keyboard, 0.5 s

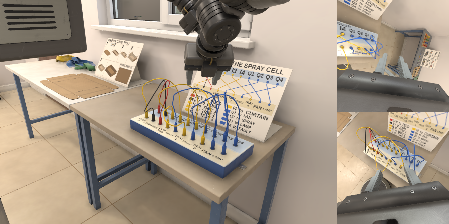R 96 178 630, -1 76 65, 100 1 1, 60. L 147 87 723, 63 74 -25, 54 -64 -54, 30. Base. Camera 1208, 1 40 92, 100 -1 0

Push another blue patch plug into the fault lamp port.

esc
